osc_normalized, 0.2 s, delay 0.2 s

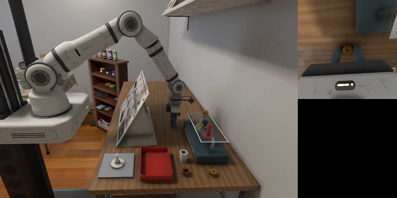R 630 144 815, -1 1 -100, -2 -100 -1, 38. Base. Camera 459 -706 1324, 4 92 -39, 100 -4 1

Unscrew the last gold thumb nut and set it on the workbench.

[0.057, -0.024, 0.267, -0.006, 0.003, -0.218, 0.30, 0.000, 0.000, 0.000]
